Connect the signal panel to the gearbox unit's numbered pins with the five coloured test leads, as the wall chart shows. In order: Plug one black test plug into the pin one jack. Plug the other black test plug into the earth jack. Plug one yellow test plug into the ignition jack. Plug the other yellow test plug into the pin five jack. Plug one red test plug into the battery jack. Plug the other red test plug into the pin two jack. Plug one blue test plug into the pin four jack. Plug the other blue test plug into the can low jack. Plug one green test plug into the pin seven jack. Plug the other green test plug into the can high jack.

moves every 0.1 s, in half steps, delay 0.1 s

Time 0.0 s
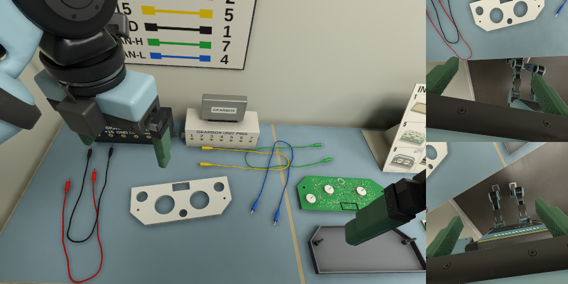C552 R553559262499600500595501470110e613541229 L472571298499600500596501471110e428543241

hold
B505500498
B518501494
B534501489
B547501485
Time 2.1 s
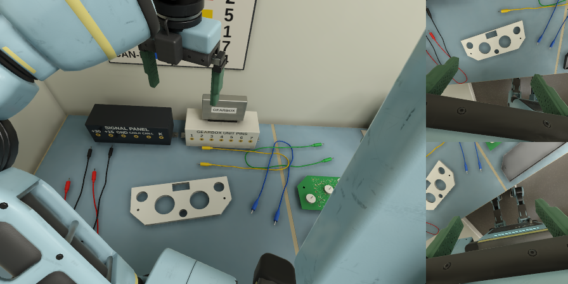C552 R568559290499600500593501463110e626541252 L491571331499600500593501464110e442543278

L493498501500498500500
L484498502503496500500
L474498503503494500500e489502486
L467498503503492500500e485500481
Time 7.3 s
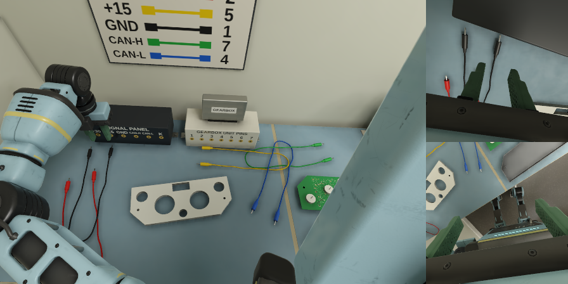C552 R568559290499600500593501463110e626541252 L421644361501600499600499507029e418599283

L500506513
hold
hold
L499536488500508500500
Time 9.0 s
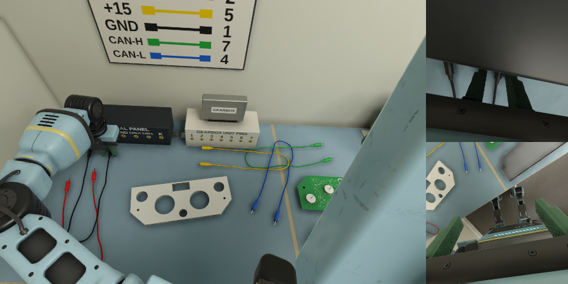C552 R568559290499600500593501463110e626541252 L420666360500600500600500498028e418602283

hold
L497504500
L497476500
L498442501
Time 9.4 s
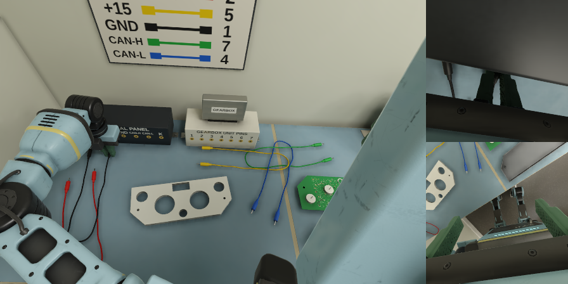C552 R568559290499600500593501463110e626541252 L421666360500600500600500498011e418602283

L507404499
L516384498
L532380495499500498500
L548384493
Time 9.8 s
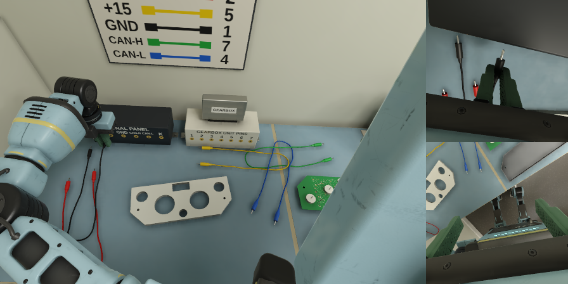C552 R568559290499600500593501463110e626541252 L421652360500600500600500498011e418600283

Re502500499 L562392492e513478520
L575404489
L594430487
L610464485
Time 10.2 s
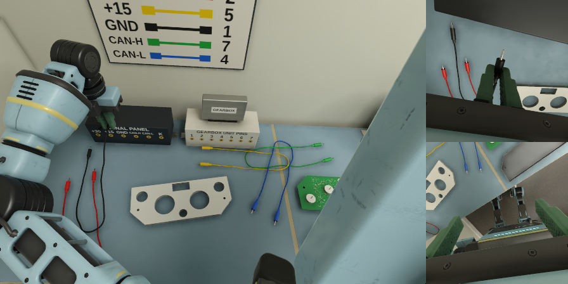C552 R568559290499600500593501463110e626541252 L435625358500600500600500498011e420596287

L617504487
L616536485
L610558485
L606570486
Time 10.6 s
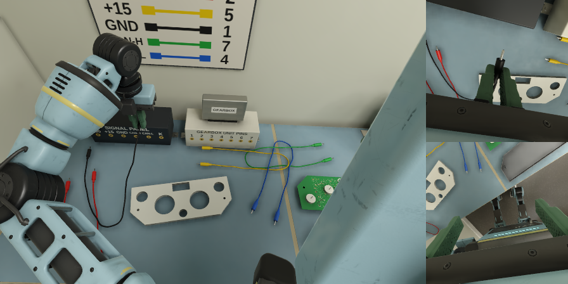C552 R568559290499600500593501463110e626541252 L459624355499600500600501498011e424595292

L600574488e521506527
L595572492e526506530
L584568497e526510530
L569570504
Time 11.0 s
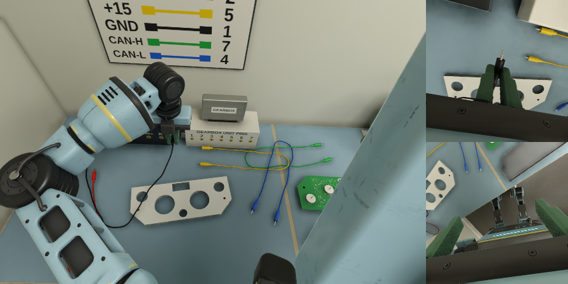C552 R568559290499600501593501463110e626541252 L480639353500600500600500498011e428597297

L540560519
L518552529
L504532522
hold
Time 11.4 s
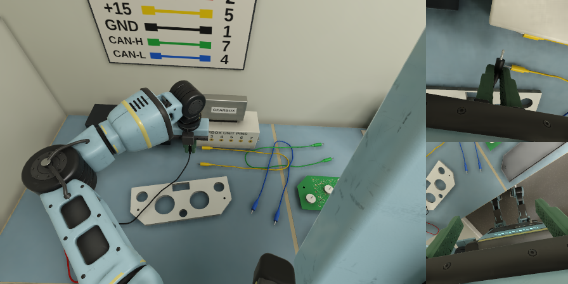C552 R568559290499600500593501463110e626542252 L490652356500600499600500498011e434600303

hold
hold
hold
hold
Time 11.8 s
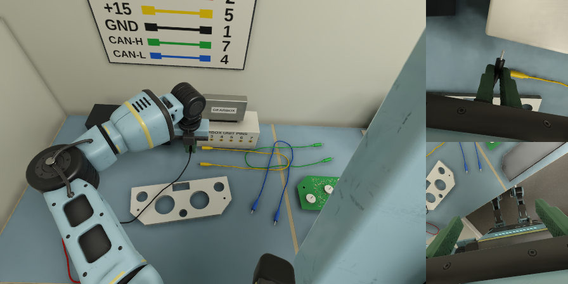C552 R568559290499600500593501463110e626542252 L490654357500600500600500498011e435601304

L498508507
L498516514
L500518516
L500512513
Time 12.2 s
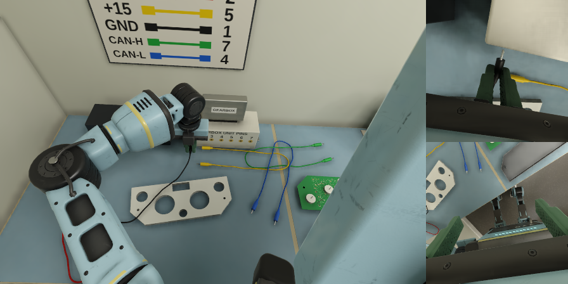C552 R568559290499600500593501463110e626542252 L490656359500600500600500498011e435601304

L500506510
L500502510
L500500510
L501500512
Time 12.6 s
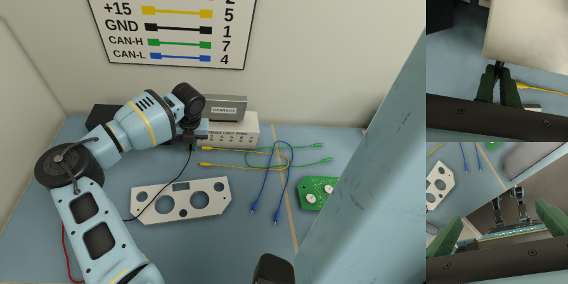C552 R568559290499600500593501463110e626542252 L490657361500600500600500498011e437602305

L501500512
L500500513
L500502513
hold
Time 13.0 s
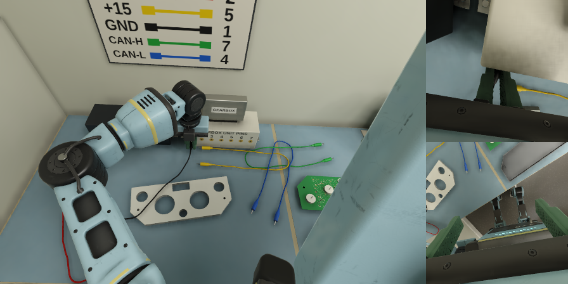C552 R568559290499600501593501463110e626542252 L490657363500600500600500498011e438602307

hold
hold
L500500513
L500500520
L501500527
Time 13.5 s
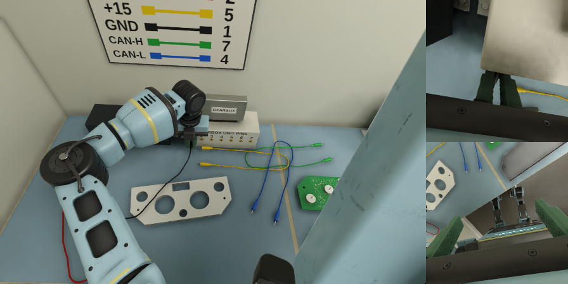C552 R568559290499600501593501463110e626542252 L490657364500600499600500497011e439602307

L499500528
L500500526
L500500523
L500500510
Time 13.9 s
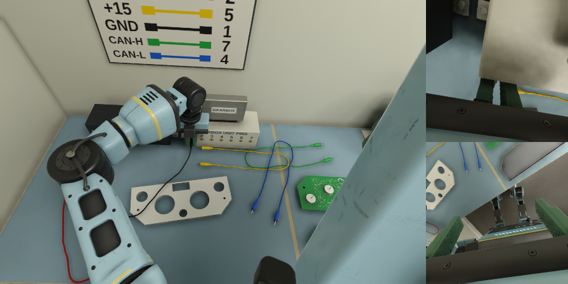C552 R568559289499600501593501463110e626542252 L490657365500600496600500497011e441602309

L499500498
L499500496
hold
hold
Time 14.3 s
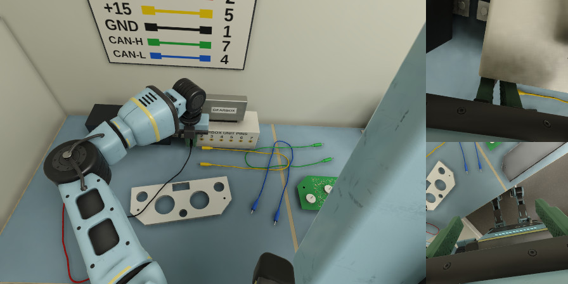C552 R568559290499600500593501463110e626542252 L490657365500600499600500498011e439602308

L500498497500500500517
hold
hold
hold
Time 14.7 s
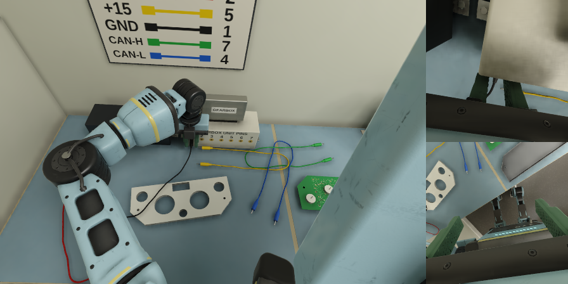C552 R568559290499600500593501463110e626542252 L490657365500600500600500498028e439602307

L500496500
L497472500e500484500
L489446499
L463446498500498500500
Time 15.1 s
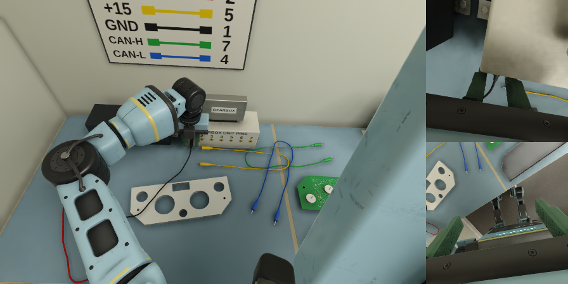C552 R568559290499600500593501463110e626541252 L490654365500600500600500498028e439601307

L436462497500496500500
L404476497500494500500
L381486497500494500500
L369494496500492500500
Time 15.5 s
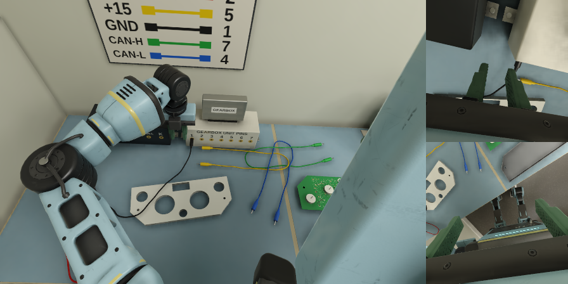C552 R568559290499600500593501463110e626541252 L477645364500600500600500500028e433599302

L368494494500492500500
L368492494500492500500
L368492494498492501500
L368492494500492503500
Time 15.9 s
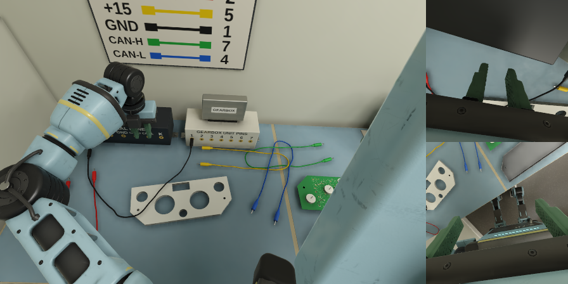C552 R568559290499600500593501463110e626541252 L449644363501600500600499506028e423599291

L368494494501492502500
L367494495500492500500
L372494496500494500500
L394494497501494502500
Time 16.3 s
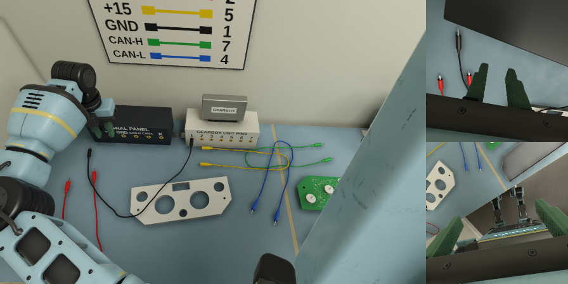C552 R568559290499600500593501463110e626541252 L421642361501600500599499512028e419599285

L422496498
L457498501500498503500
L486498501
hold
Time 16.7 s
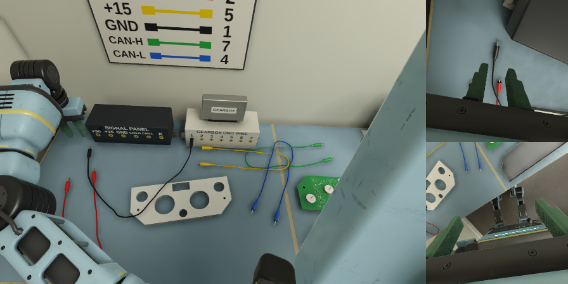C552 R568559290499600500593501463110e626541252 L403641360501600500599499515028e420599286

hold
L503538498500496500500
L502578493500494500500
L501604492500494500500
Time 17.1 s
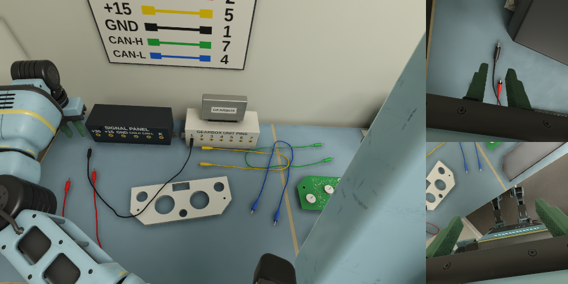C552 R568559290499600500593501463110e626541252 L403644360500600500599500516028e420599286

L502606493500494500500
L502582496
L500548500
L500522500
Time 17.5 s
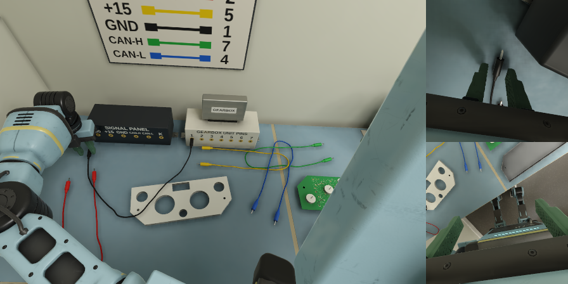C552 R568559290499600500593501463110e626541252 L403664359500600499598500520028e418602284

hold
hold
hold
L500506500500500500472
hold
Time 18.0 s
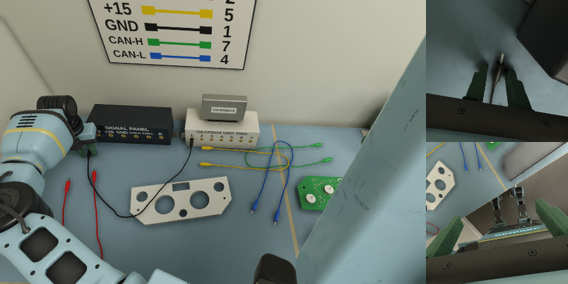C552 R568559290499600500593501463110e626541252 L403666359500600500598500520028e419603284

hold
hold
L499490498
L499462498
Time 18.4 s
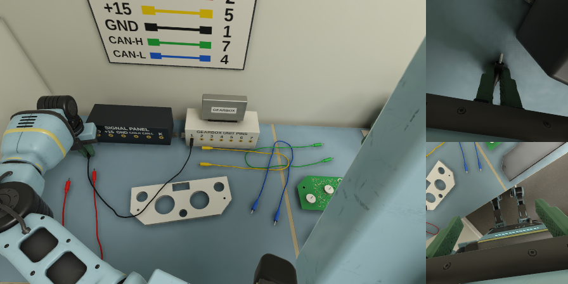C552 R568559290499600500593501463110e626541252 L404666359500600500598500520011e419603284

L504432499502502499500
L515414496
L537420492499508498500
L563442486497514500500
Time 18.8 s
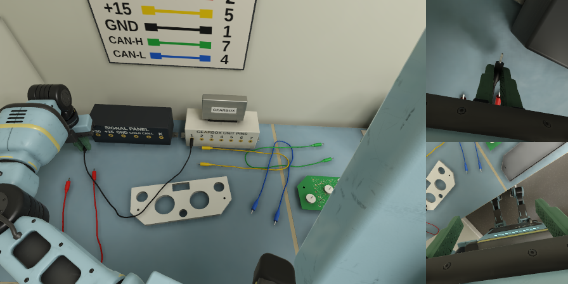C552 R568559290499600500593501463110e626541252 L405654358500600501598500519012e418601282

L580468483498520501500
L586488483500520500500
L583508489499518498500
L572524502499516498500
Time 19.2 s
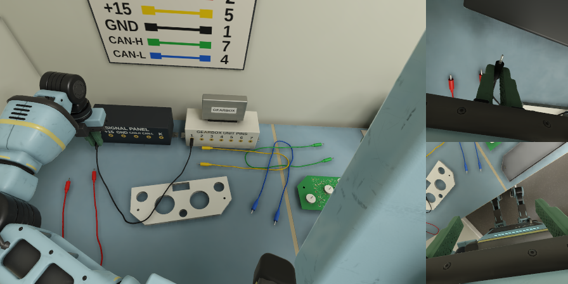C552 R568559290499600500593501463110e626541252 L420646355499600500600501506011e416599279

L554536516499512498500
L526542530
L507536528
L498518514
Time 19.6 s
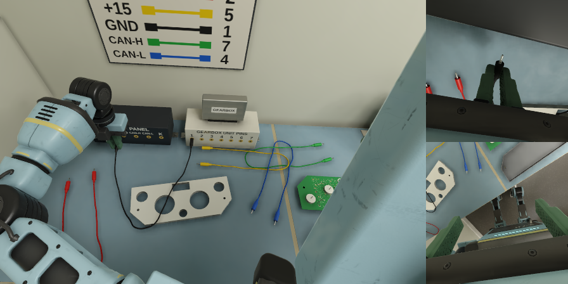C552 R568559290499600500593501463110e626541252 L432652358500600499600500498011e418601283

hold
hold
L500500500
L502504506
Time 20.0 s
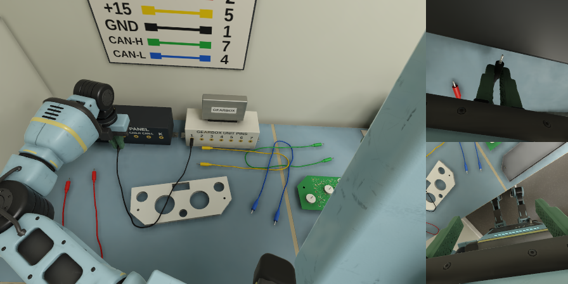C552 R568559290499600500593501463110e626541252 L431655360500600499600500498011e419602284

L502512516
L502512519
L501506514
L500502510e503494508
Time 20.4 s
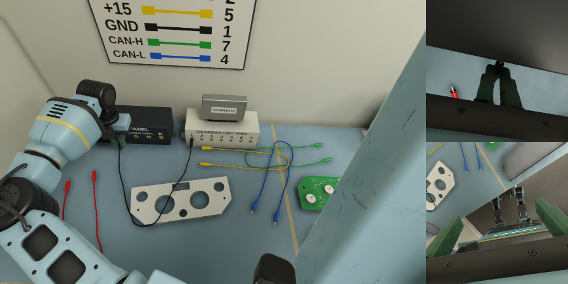C552 R568559290499600500593501463110e626541252 L432657363500600499600500498011e420602287

L500500510
L500498513
L501500514
L501500517503500500500
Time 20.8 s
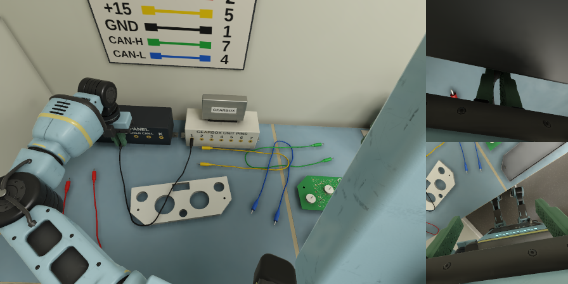C552 R568559289499600501593501463110e626541252 L432657364500600498600500498011e422602289

hold
hold
L499500506
L499500496
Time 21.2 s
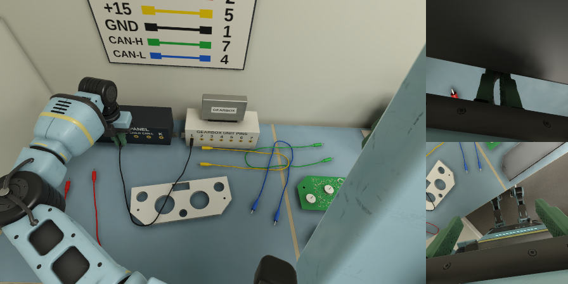C552 R568559289499600501593501463110e626541252 L432657364500600497600500498011e422602290

L501500494
hold
hold
hold
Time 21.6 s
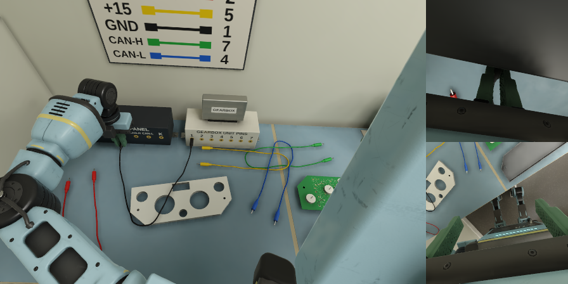C552 R568559290499600500593501463110e626541252 L432657364500600500600500498011e421602288

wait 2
L499498498
L500498500
L501498504
L500498510
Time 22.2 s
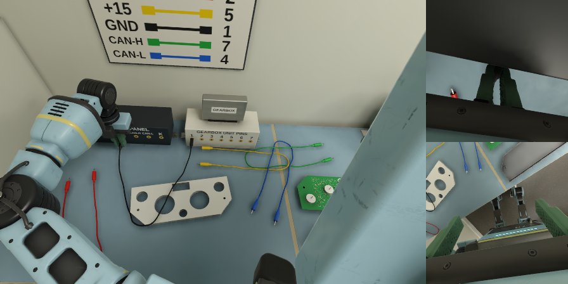C552 R568559290499600500593501463110e626541252 L432656363500600500600500498011e421602287

L500500513
L501500514
L500500516
hold
